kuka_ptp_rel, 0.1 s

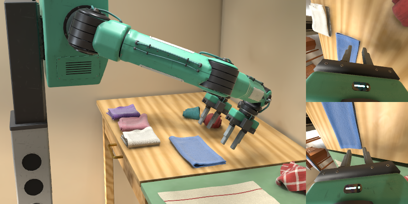R joints 71 25 -97 66 100 -93 -49, 578 -180 212, -52 -1 -85, 85 -1 -52, 36. L joints 59 10 -75 58 82 -103 136, 578 50 208, -51 0 -86, 86 -3 -51, 34. Torso joints 750. Base. Camera -103 -1572 846, 26 92 -30, 96 -27 0

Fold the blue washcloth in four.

R: PTP_REL {A1 0.78, A2 2.00, A3 0.11, A4 3.35, A5 -1.07, A6 1.02, A7 1.37}
R: GRIP(38.2)
L: PTP_REL {A1 0.41, A2 1.15, A3 -0.34, A4 3.59, A5 -0.39, A6 0.82, A7 -0.25}
L: GRIP(36.6)
